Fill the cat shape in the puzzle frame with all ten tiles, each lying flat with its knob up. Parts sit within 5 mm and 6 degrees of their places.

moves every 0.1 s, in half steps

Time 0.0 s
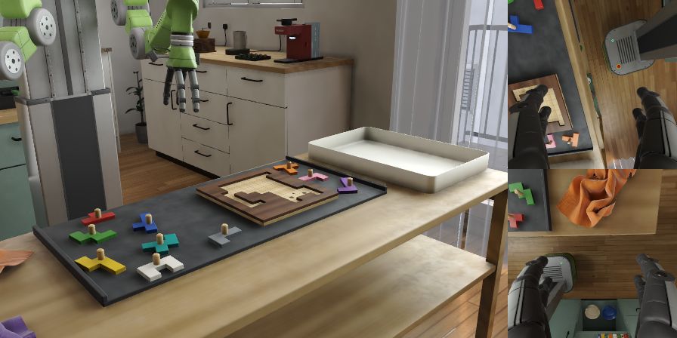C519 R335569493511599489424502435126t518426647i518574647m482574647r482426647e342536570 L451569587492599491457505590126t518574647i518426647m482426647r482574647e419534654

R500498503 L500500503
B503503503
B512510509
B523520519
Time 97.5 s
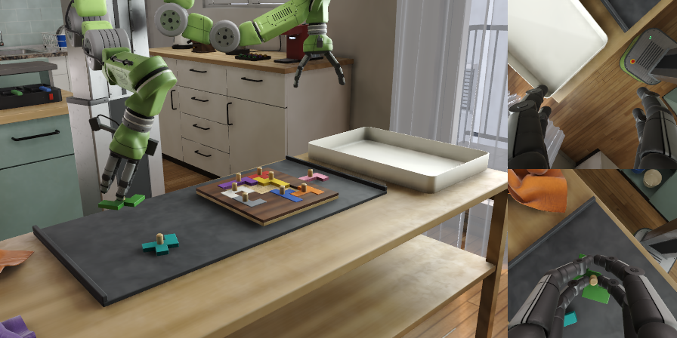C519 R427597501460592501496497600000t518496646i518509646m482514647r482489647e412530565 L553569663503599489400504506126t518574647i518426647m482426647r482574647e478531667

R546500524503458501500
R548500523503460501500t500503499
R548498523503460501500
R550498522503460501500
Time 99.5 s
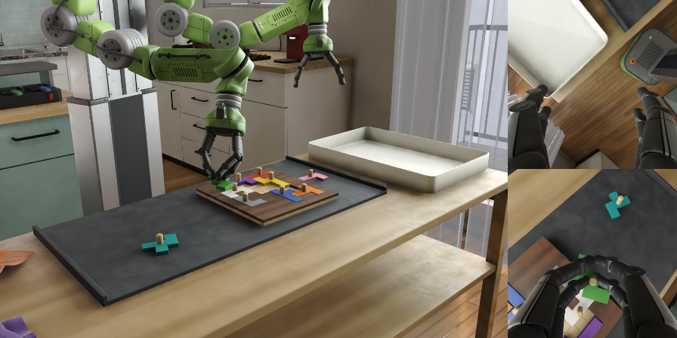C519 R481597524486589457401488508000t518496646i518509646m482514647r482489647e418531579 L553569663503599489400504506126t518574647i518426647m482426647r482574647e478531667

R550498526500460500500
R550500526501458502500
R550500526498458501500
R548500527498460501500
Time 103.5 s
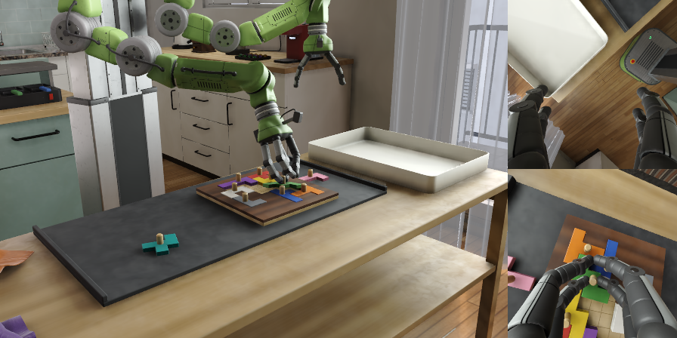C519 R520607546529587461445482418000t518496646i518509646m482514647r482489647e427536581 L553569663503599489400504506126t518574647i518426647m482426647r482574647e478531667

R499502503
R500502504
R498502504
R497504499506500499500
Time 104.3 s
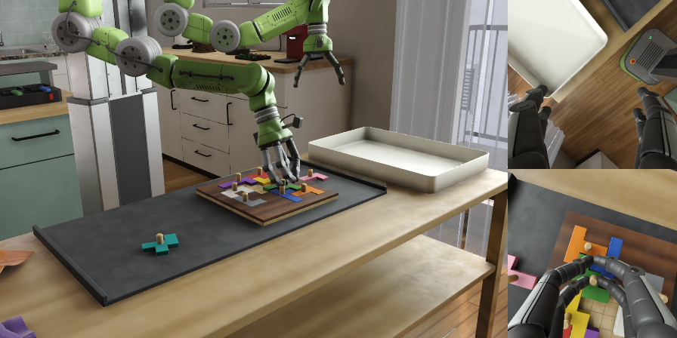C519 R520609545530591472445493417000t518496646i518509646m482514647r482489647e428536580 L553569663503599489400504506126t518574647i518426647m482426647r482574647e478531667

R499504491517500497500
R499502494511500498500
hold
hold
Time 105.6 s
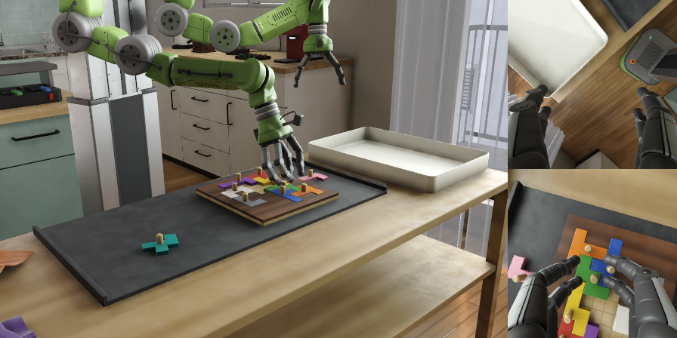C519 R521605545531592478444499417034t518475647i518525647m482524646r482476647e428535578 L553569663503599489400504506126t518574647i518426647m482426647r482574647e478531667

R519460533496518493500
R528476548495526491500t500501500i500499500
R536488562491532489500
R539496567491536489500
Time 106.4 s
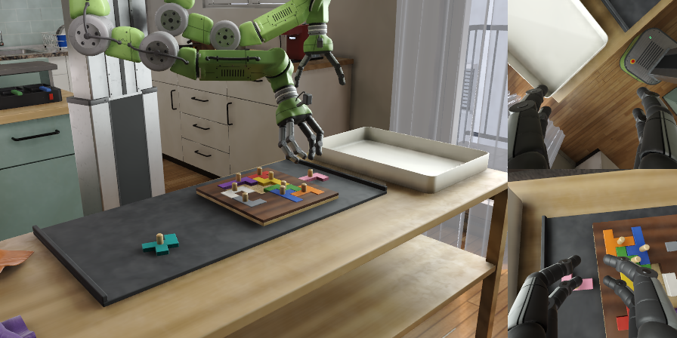C519 R534600566528585455416499446032t518476647i518524647m482524646r482476647e440534588 L553569663503599489400504506126t518574647i518426647m482426647r482574647e478531667

R520508539494520494500
R515516530495514496500
R508520518498508497500
R503518510499504498500
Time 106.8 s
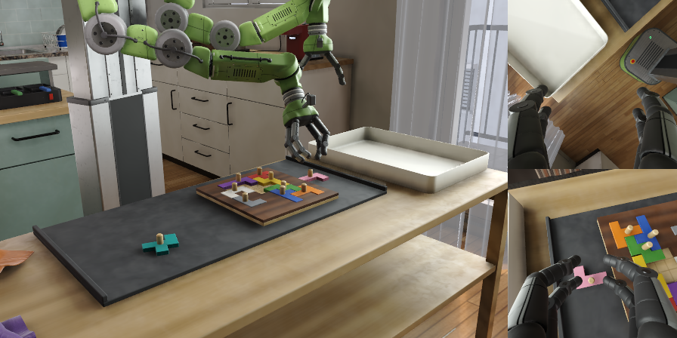C519 R538602572525582449410500456032t518476647i518524647m482524646r482476647e448533593 L553569663503599489400504506126t518574647i518426647m482426647r482574647e477531667

R498512501
hold
hold
hold
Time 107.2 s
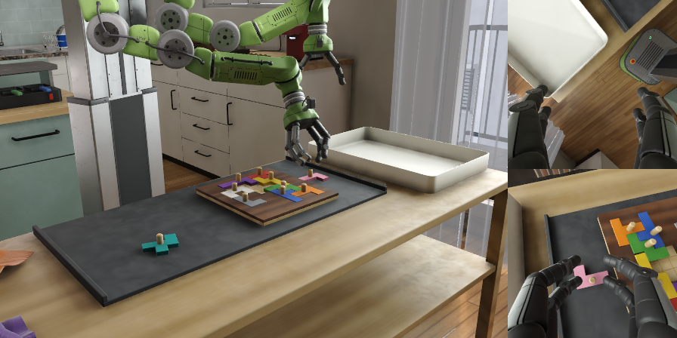C519 R538604572525582448410500457032t518476647i518524647m482524646r482476647e449533593 L553569663503599489400504506126t518574647i518426647m482426647r482574647e477531667

hold
R497510499t500505500i500495500m500495500r500506500
R497522499
R497528499500502500500t500505500i500495500r500506500
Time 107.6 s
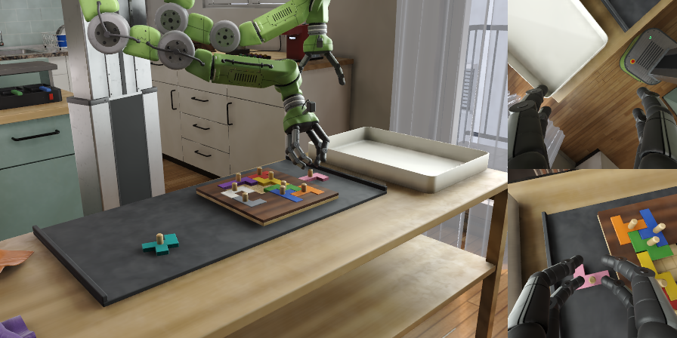C519 R538607572525582448410500457024t518480647i518520647m482520646r482480647e449534593 L553569663503599489400504506126t518574647i518426647m482426647r482574647e477531667

R499526498t500505500i500495500m500495500r500506500
R497522499t500505500i500495500m500496500r500506500
R496518498t500505500i500495500m500496500r500506500
R497508499t500505500i500495500m500495500r500506500
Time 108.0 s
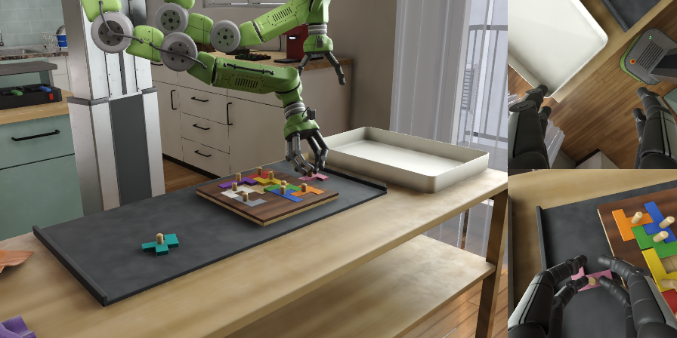C519 R538612572524582448410500457013t518486647i518515647m482516646r482487647e450535593 L553569663503599489400504506126t518574647i518426647m482426647r482574647e477531667

Rt500505500i500495500r500506500
Rt500505500i500495500m500495500r500506500
Rt500505500i500495500m500501500r500501499
Rt500505500i500495500
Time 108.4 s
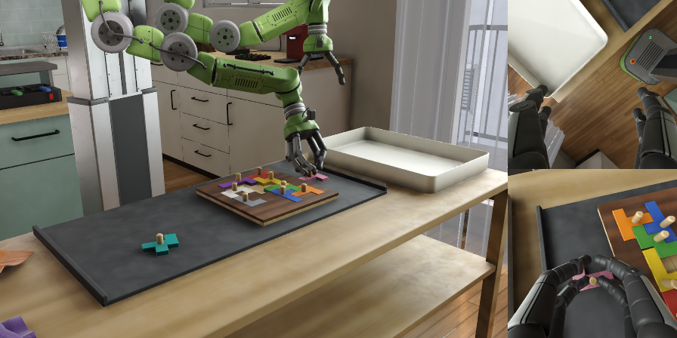C519 R538612572524582448410500457001t518492647i518509647m482515647r482488648e451535593 L553569663503599489400504506126t518574647i518426647m482426647r482574647e477531667

Rt500504500i500494500
Rt500502499i500497498m500494498r500507498
Rt500502498i500496497m500492498r500508498
Rt500503498i500495497m500491498r500509498
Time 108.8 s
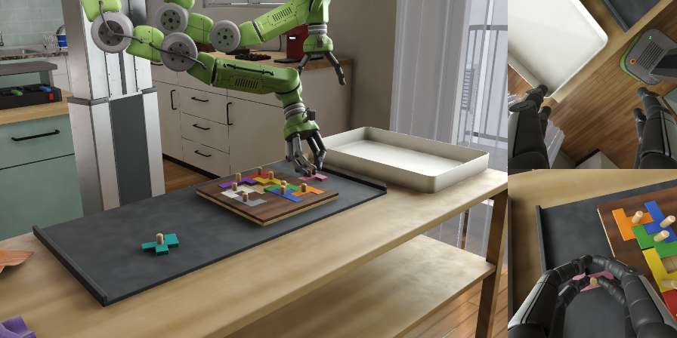C519 R538612572524582448410500457000t518494646i518507646m482515647r482490647e451535593 L553569663503599489400504506126t518574647i518426647m482426647r482574647e477531667

hold
hold
R497486499r500508497
R497472499
R497450499
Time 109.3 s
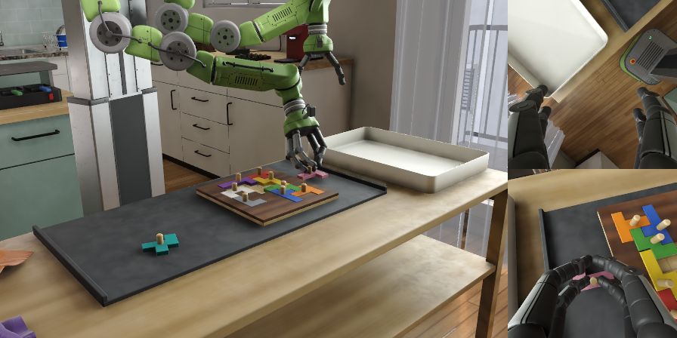C519 R538608572524582448410500457000t518494646i518507646m482515647r482490648e450535593 L553569663503599489400504506126t518574647i518426647m482426647r482574647e477531667

R491440496
R469436486
R439446475497500499500
R412468463496500500500
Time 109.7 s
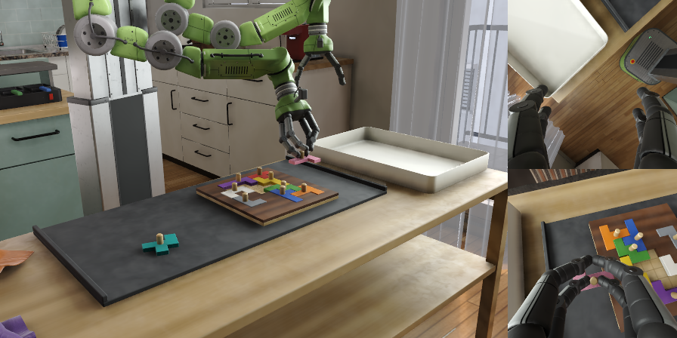C519 R531597569525582448410500457000t518494646i518507646m482515647r482490648e441534591 L553569663503599488400504506126t518574647i518426647m482426647r482574647e477531667

R395488454494500501500
R389498451494500501500
R389500451494500501500
R394502453492500502500
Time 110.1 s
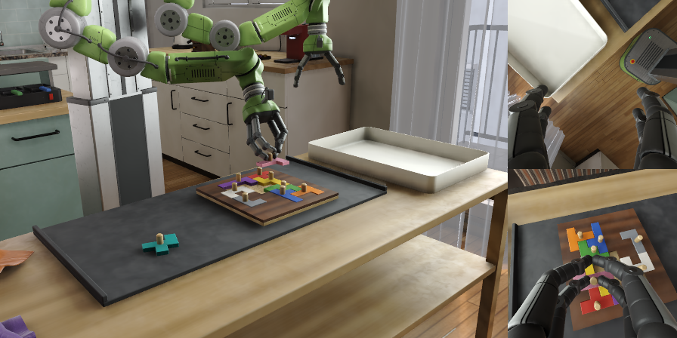C519 R509596559525580445410498456000t518494646i518507646m482515647r482490648e419537587 L553569663503599488400504506126t518574647i518426647m482426647r482574647e478531667

R401502456
R411508462494500501500
R424516468
R449530479496502500500
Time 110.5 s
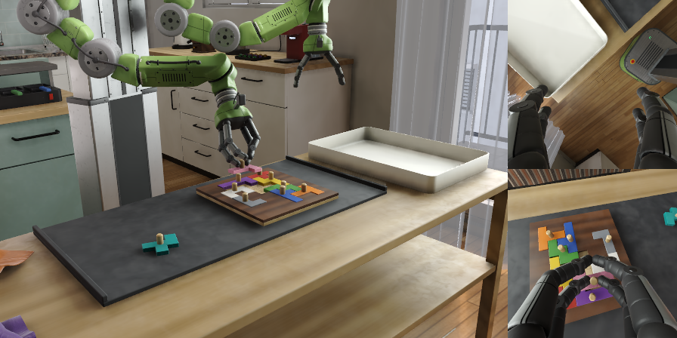C519 R492598552525578443410497456000t518494646i518507646m482515647r482490648e401537586 L553569663503599489400504506126t518574647i518426647m482426647r482574647e478531667

R470538488
R488534495i500496498
R495524499
R498512501
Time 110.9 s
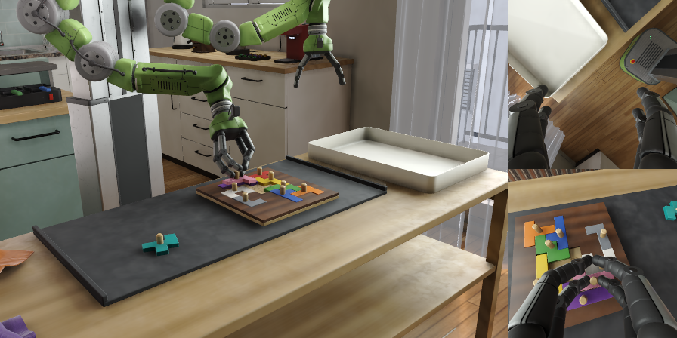C519 R490604551525578442410496456000t518494646i518507646m482515647r482490648e399539585 L553569663503599489400504506126t518574647i518426647m482426647r482574647e478531667

hold
Rt500502499i500496499
R497498499
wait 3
R498502501500498500500
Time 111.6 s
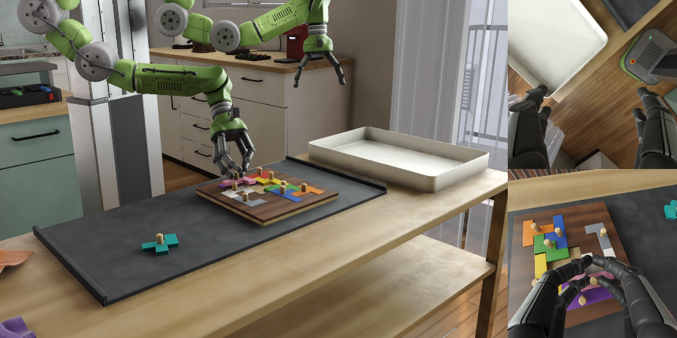C519 R490605551525578442410496456000t518494646i518507646m482515647r482490648e399540585 L553569663503599489400504506126t518574647i518426647m482426647r482574647e478531667

R497506502499496498500
R497508502
R498506501
R498504501
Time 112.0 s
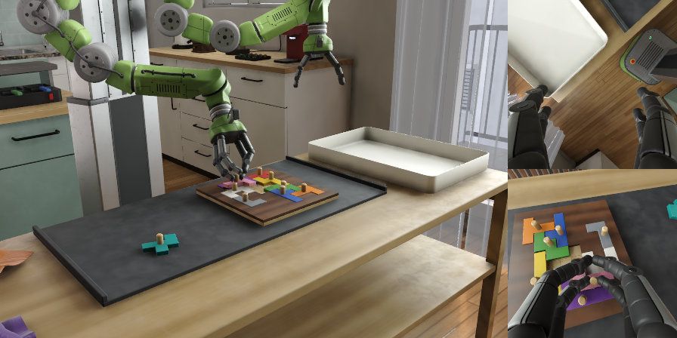C519 R490606551526577442411496455000t518494646i518507646m482515647r482490648e398540585 L553569663503599489400504506126t518574647i518426647m482426647r482574647e478531667

R498502504
R498502504
R499502503502500499500
R500504500504500500500
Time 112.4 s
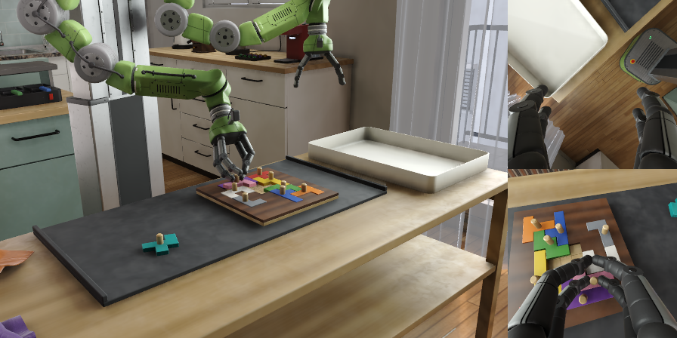C519 R490607552526578443411497455000t518494646i518507646m482515647r482490648e398540585 L553569663503599489400504506126t518574647i518426647m482426647r482574647e478531667

R498504497506500499500
R497506495509500499500
R495506496509500499500
R495504496509500499500
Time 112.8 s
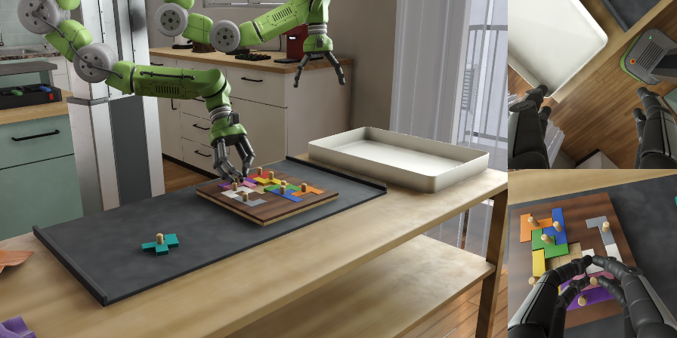C519 R490608551526580447411499455000t518494646i518507646m482515647r482490648e398540586 L553569663503599489400504506126t518574647i518426647m482426647r482574647e478531667

R494504497506500499500
hold
R496502500502500499500
hold
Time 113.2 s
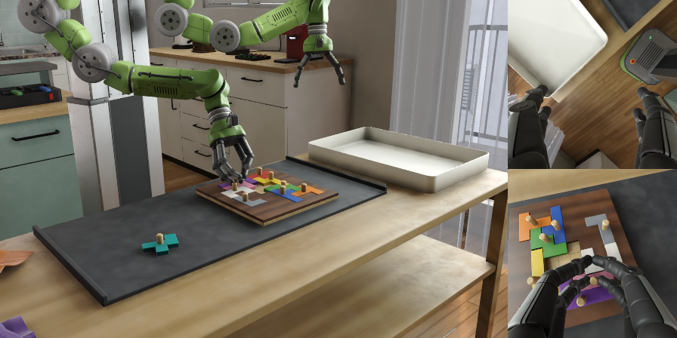C519 R489609551527582449411501455000t518494646i518507646m482515647r482490648e397540586 L553569663503599489400504506126t518574647i518426647m482426647r482574647e478531667

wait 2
R497500499t500500499i500499498m500494497r500506497
Rt500493500i500506500m500500499r500498499
Rt500485500i500515500m500507499r500489499
R497496499t500483501i500517501m500509500r500487499
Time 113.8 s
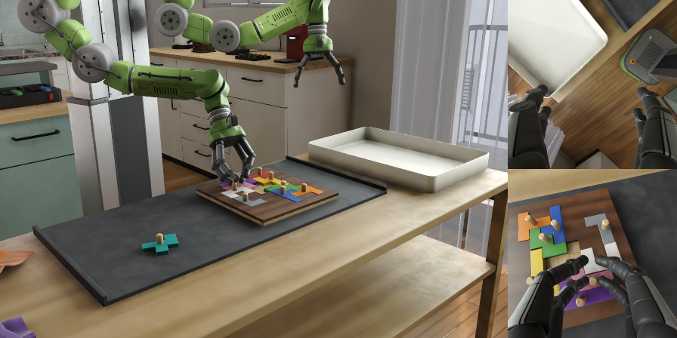C519 R489609551527582449411501455015t518484646i518515646m482517646r482485647e397540586 L553569663503599489400504506126t518574647i518426647m482426647r482574647e478531667

R497486499m500509500r500488500
R497472499t500495500i500506500m500505500r500493500
R492458491500502500500i500502500r500498500
R486452476500506500500
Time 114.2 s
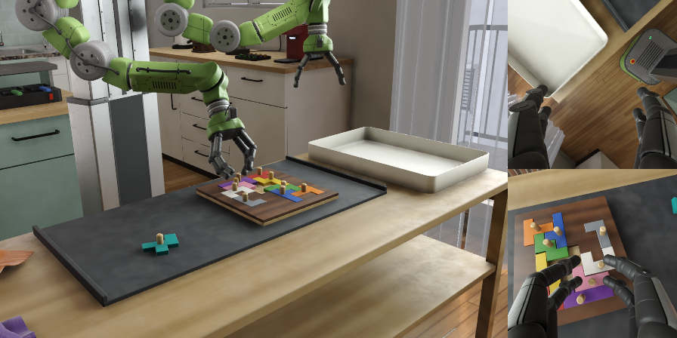C519 R488603549526582449410501456032t518476646i518524646m482524647r482476647e396539586 L553569663503599489400504506126t518574647i518426647m482426647r482574647e478531667

R473464449501514502500
R460480424501522502500
R450490406501526502500
R446498399501528502500
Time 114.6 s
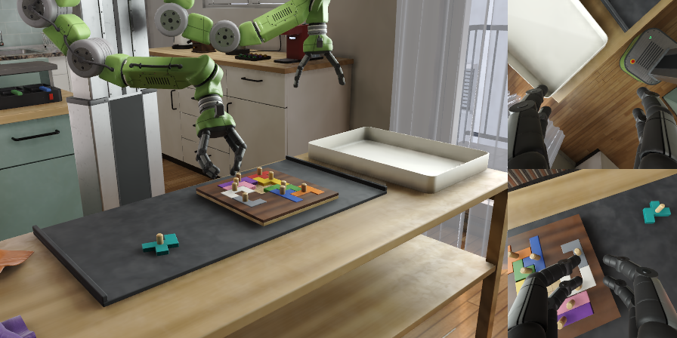C519 R480599533518583447405501469032t518476646i518524646m482524647r482476647e395537587 L553569663503599489400504506126t518574647i518426647m482426647r482574647e478531667

R445500398501528502500
R446500395501530502500
R451500392501528502500
R459500390500528500500
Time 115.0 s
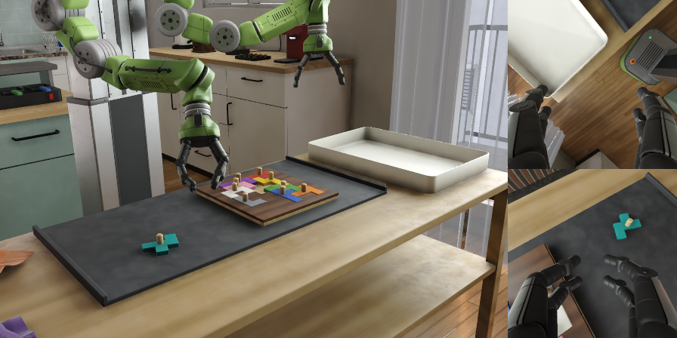C519 R470599512507584446401501488032t518476646i518524646m482524647r482476647e399538586 L553569663503599489400504506126t518574647i518426647m482426647r482574647e478531667

R471498385498526501500
R479498385499526503500
R468498396501526502500
R449500412500524500500
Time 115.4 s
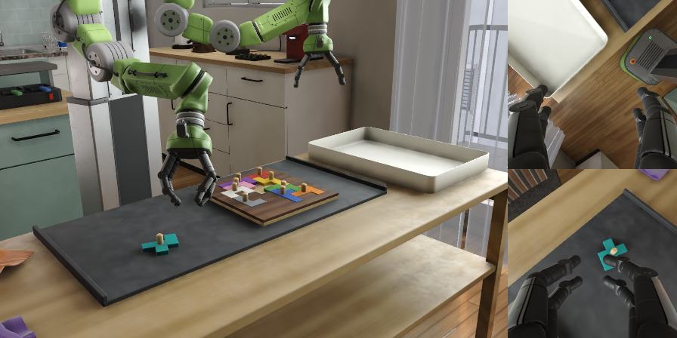C519 R464599490496585447400500507032t518476646i518524646m482524647r482476647e410539577 L553569663503599489400504506126t518574647i518426647m482426647r482574647e478531667

R435500431500522500500
R435500448500520500500e506494478
R450508457500518500500
R467518466500514500500
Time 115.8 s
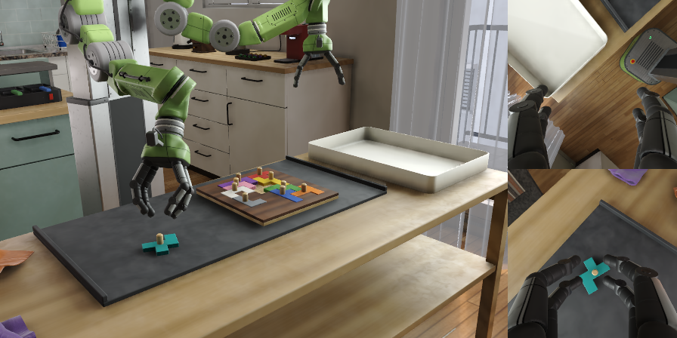C519 R452601479490585448402500520032t518476646i518524646m482524647r482476647e411538572 L553569663504599489400504506126t518574647i518426647m482426647r482574647e477531667

R482522478
R493520488
R496512498
hold
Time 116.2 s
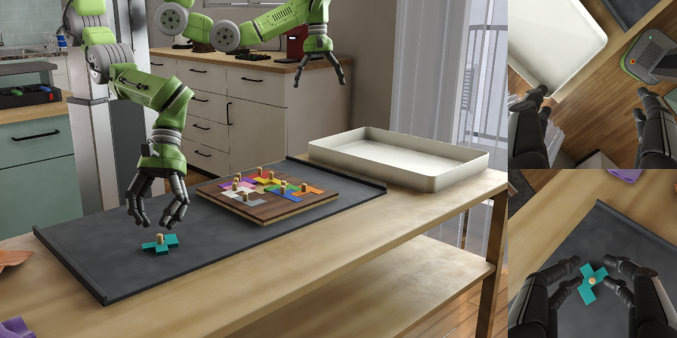C519 R451604477488585448402500522032t518476646i518524646m482524647r482476647e412539570 L553569663503599489400504506126t518574647i518426647m482426647r482574647e478531667

hold
hold
hold
R500500500
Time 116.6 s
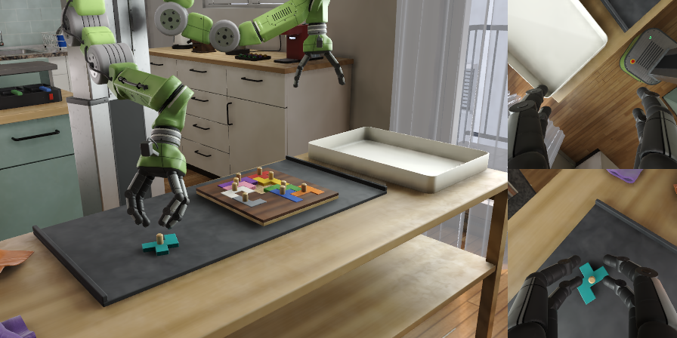C519 R451604477488585448402500522032t518476646i518524646m482524647r482476647e412539570 L553569663503599489400504506126t518574647i518426647m482426647r482574647e478531667

hold
hold
hold
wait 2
R498512501500502500500t500502500i500498500m500497500r500503500
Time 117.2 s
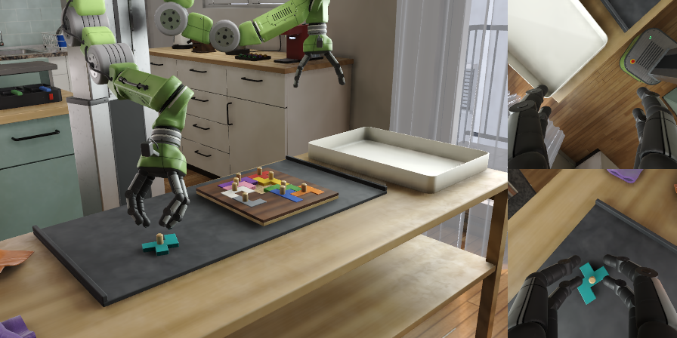C519 R451604477488585448402500522032t518476646i518524646m482524647r482476647e412539570 L553569663503599489400504506126t518574647i518426647m482426647r482574647e477531667

R498524501t500505500i500496500m500495500r500505500
R498530501i500495500r500505500
R500526500t500504500i500496500m500495500r500505500
R499522503t500504500i500496500m500495500r500505500
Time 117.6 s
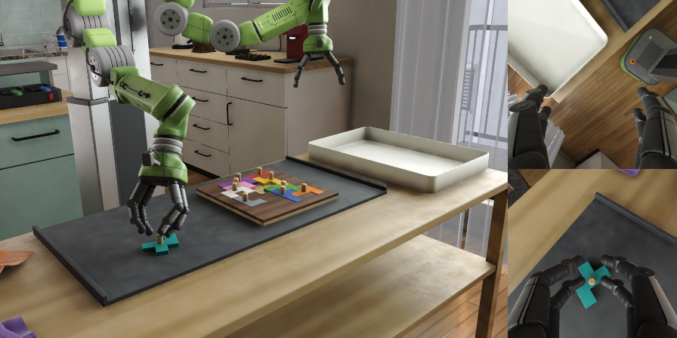C519 R451610477488585449403500523023t518481646i518519646m482519647r482481647e413541569 L553569663503599489400504506126t518574647i518426647m482426647r482574647e478531667

R498516501t500504500i500496500m500495500r500505500
R498508501t500504500i500496500m500495500r500505500
Rt500504500i500496500m500495500r500505500
Rt500504500i500495500m500495500r500505500
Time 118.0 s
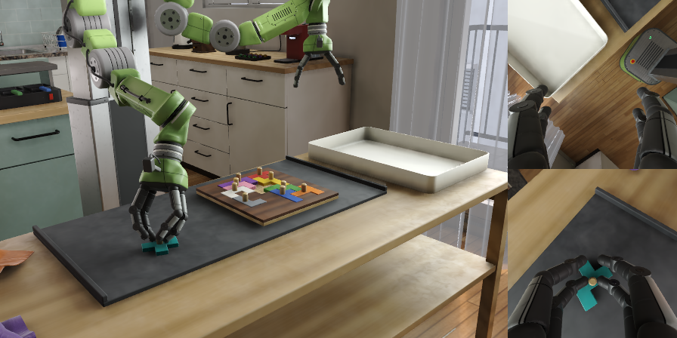C519 R451612477488585449403500523014t518486646i518515646m482514647r482486647e413542569 L553569663503599489400504506126t518574647i518426647m482426647r482574647e477531667

Rt500504500m500499500r500501500
Rt500504500i500495500
Rt500504500i500495500m500500499
Rt500504500i500495500
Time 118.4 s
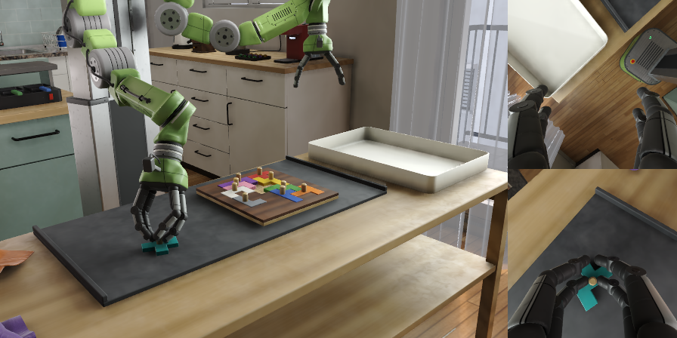C519 R451612477488585449403500523005t518490646i518511646m482514647r482487647e413542569 L553569663503599489400504506126t518574647i518426647m482426647r482574647e478531667

Rt500504500i500495500
Rt500501500i500499500m500498500r500502499
Rt500502499i500496498m500494498r500507498
hold
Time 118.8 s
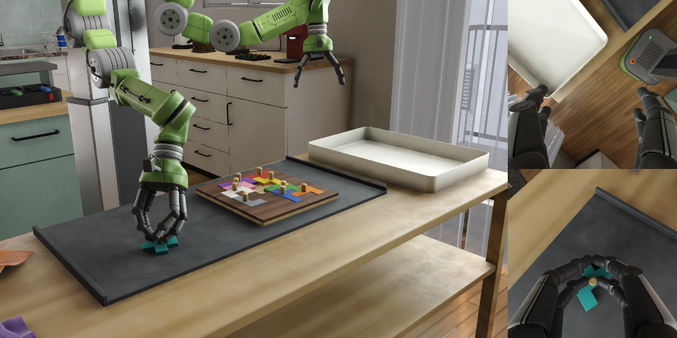C519 R451612477488585449403500523000t518493646i518507647m482514647r482487647e413542569 L553569663503599489400504506126t518574647i518426647m482426647r482574647e478531667

Rt500503499i500495498m500493498r500507498
R498496501
R498486501
R498472501
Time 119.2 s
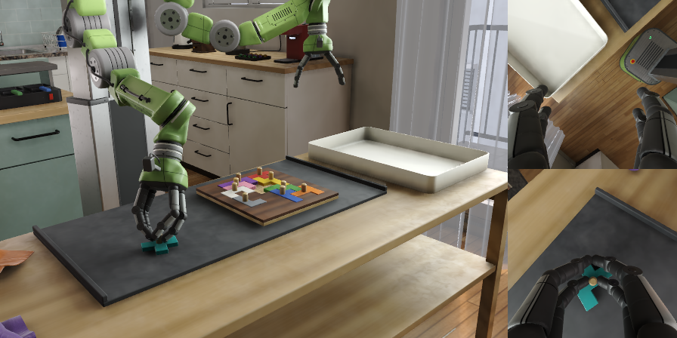C519 R451612477488585449403500523000t518493646i518506646m482513647r482488647e413541569 L553569663503599489400504506126t518574647i518426647m482426647r482574647e478531667

R498454501500502500500
R499442503500504500500
R506438510500512500500
R512444521499522498500
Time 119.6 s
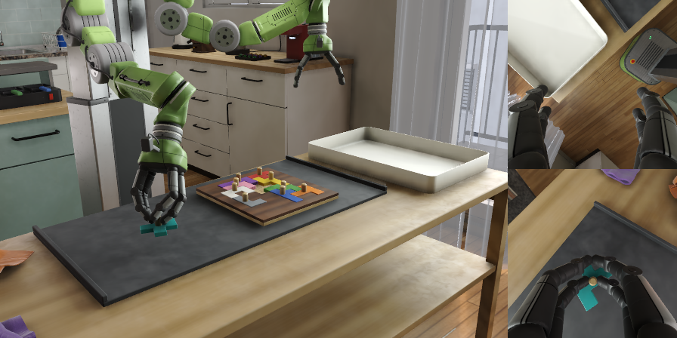C519 R451601478486585449403500526000t518493646i518506646m482513647r482488647e412538570 L553569663503599489400504506126t518574647i518426647m482426647r482574647e477531667

R519466528499532498500
R522486534499538498500
R524498537500540500500
R524500537499540498500
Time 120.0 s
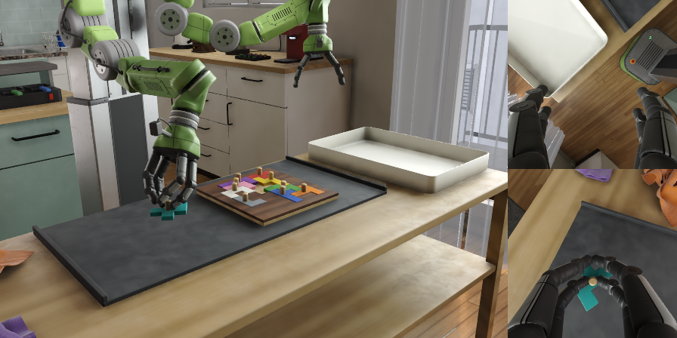C519 R456596485475585453413501549000t518493646i518506646m482513647r482488647e417537569 L553569663503599489400504506126t518574647i518426647m482426647r482574647e478531667

R524500537499540498500
R523500540499540498500
R523498540499540498500
R523500540499540498500
